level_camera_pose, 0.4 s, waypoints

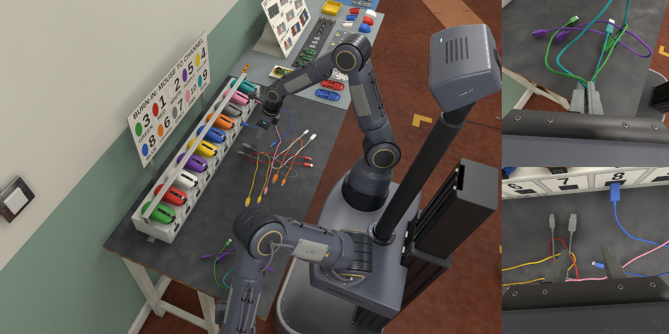R 65 1099 1033, -22 98 4, 37 4 93, 50. L -19 1138 388, 1 68 73, 100 0 -2, 3. Base. Camera 1187, 2 79 61, 100 -2 0
R516775508478598504537504593050 L495784347501568573600500498003 B500500500

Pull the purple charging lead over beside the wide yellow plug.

R511774472478598499537509593050 L495784347501568573600500498000
